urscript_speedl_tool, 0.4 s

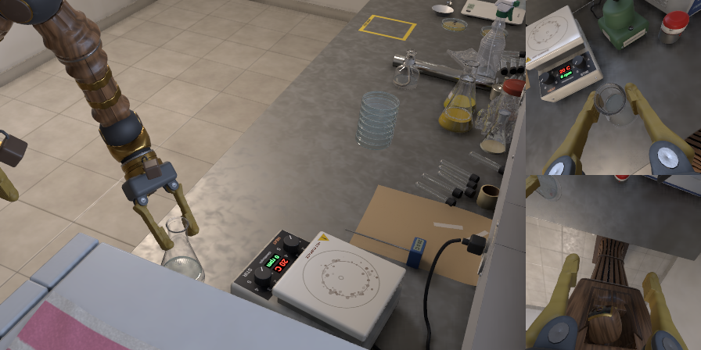R -338 483 525, 0 100 0, -43 0 -90, 100. L -119 694 728, 50 68 -53, -73 0 -69, 38. Camera 1716, 2 61 79, 100 -4 0

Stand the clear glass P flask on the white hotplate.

speedl(in_tool([0.000, 0.000, 0.000, 0.00, 0.00, 0.00]), a=5) # right
rq_move(0) # right
speedl(in_tool([0.001, 0.000, -0.001, 0.00, 0.00, 0.00]), a=5) # left
rq_move(255) # left
